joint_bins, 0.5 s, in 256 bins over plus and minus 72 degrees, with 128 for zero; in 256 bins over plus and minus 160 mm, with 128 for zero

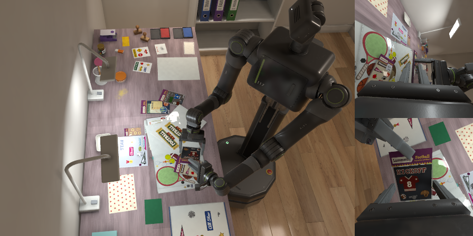R joints 5 2 109 17 -92 -26, 480 -180 174, 34 28 -90, 53 -84 -6, 101. L joints 40 -11 38 66 -79 -27, 546 -134 201, -17 -92 -35, -35 -27 90, 20. Torso joints 861. Camera 1161 189 1596, -46 -32 -83, -63 77 5

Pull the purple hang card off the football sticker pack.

128 128 128 128 128 128 220 130 126 122 128 132 125 0 128
